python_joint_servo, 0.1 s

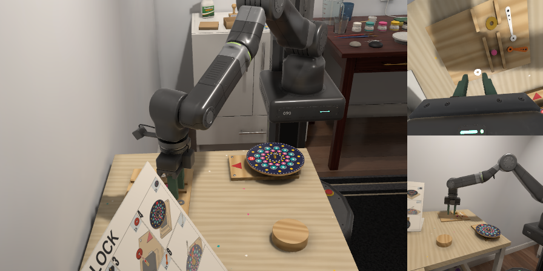R joints 32 67 42 -1 70 76, 624 -437 57, 0 0 -100, -95 30 0, 32. Torso joints 461. Camera 1432 -363 686, -86 -1 -51, 1 100 -3
arm.servo_j([0.550, 1.175, 0.740, -0.013, 1.219, 1.328])
arm.gripper.move(0.032)
torso.move(0.461)

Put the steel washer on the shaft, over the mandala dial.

arm.servo_j([0.549, 1.183, 0.764, -0.012, 1.189, 1.302])
